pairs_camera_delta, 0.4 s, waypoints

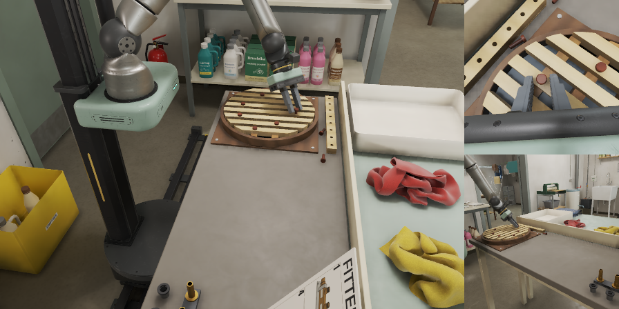R 203 -151 1216, 32 95 7, -85 32 -43, 22. Base. Camera 703, -2 -78 -62

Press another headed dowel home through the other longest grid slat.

position x=+2 y=-3 z=-7 rotation rx=+21.5 ry=-7.5 rz=+9.5 | base forward=+0 left=+0 turn_left=+0.0
